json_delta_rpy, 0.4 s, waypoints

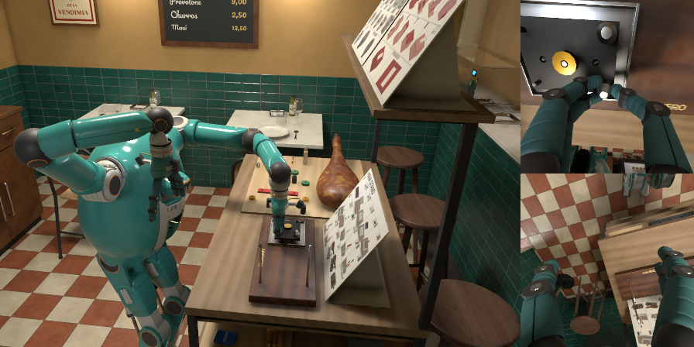R 301 -321 1194, 0 0 -100, 0 100 0, 126, tips 0 -75 146, 12 74 147, -12 74 147. L 537 3 952, 0 3 -100, 21 -98 -3, 8, tips 0 12 145, 12 -14 146, -12 -12 146. Base. Camera 861 -1221 1767, -28 86 -42, 95 31 1

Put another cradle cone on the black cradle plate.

{"right": {"position": {"x": -0.2, "y": -0.2, "z": 0.1}}, "left": {"position": {"x": -0.1, "y": 0.0, "z": 0.1}, "grip": 0.11, "thumb": {"thumb_x": 0.0, "thumb_y": 3.0, "thumb_z": 0.4}, "index": {"index_x": 0.0, "index_y": -3.5, "index_z": 0.3}, "middle": {"middle_x": 0.0, "middle_y": -3.4, "middle_z": 0.1}}}
